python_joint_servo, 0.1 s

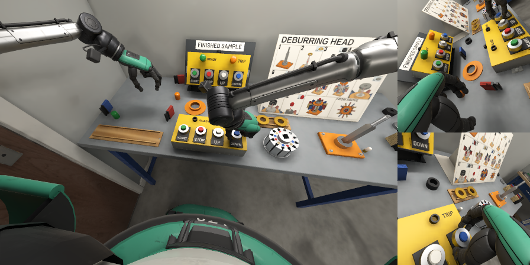R joints 114 19 -118 119 77 -96 153, 400 -75 76, 2 0 -100, 56 -83 1, 38, tips 15 20 124, 25 72 126, 7 74 125, -10 43 56, -22 41 51. L joints 115 61 -118 84 133 -58 -61, 539 283 134, -1 0 -100, -37 93 1, 46, tips 15 -16 124, 24 -77 126, 6 -77 126, -10 -40 66, -21 -39 60. Torso joints 262. Base. Head 9 49. Camera 121 12 464, 56 10 -82, 15 -99 -2
right.servo_j([1.990, 0.337, -2.059, 2.072, 1.337, -1.673, 2.678])
right.gripper.move(0.038)
right.move_thumb(0.015, 0.020, 0.124)
right.move_index(0.025, 0.072, 0.126)
right.move_middle(0.007, 0.074, 0.125)
right.move_ring(-0.010, 0.043, 0.056)
right.move_little(-0.022, 0.041, 0.051)
left.servo_j([2.012, 1.066, -2.065, 1.460, 2.314, -1.020, -1.063])
left.gripper.move(0.046)
left.move_thumb(0.015, -0.016, 0.124)
left.move_index(0.024, -0.077, 0.126)
left.move_middle(0.006, -0.077, 0.126)
left.move_ring(-0.010, -0.040, 0.066)
left.move_little(-0.021, -0.039, 0.060)
torso.move(0.262)
base.move(0.000, 0.000, 0.000)
head.move(0.149, 0.859)

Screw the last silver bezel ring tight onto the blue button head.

right.servo_j([2.080, 0.472, -2.162, 2.265, 1.047, -1.436, 2.303])
right.gripper.move(0.045)
right.move_thumb(0.015, 0.017, 0.124)
right.move_index(0.024, 0.077, 0.126)
right.move_middle(0.007, 0.077, 0.125)
right.move_ring(-0.010, 0.042, 0.060)
right.move_little(-0.022, 0.040, 0.054)
left.servo_j([2.009, 1.064, -2.066, 1.458, 2.315, -1.018, -1.064])
left.move_thumb(0.016, -0.016, 0.124)
left.move_index(0.024, -0.078, 0.126)
left.move_little(-0.021, -0.039, 0.059)
head.move(0.148, 0.857)
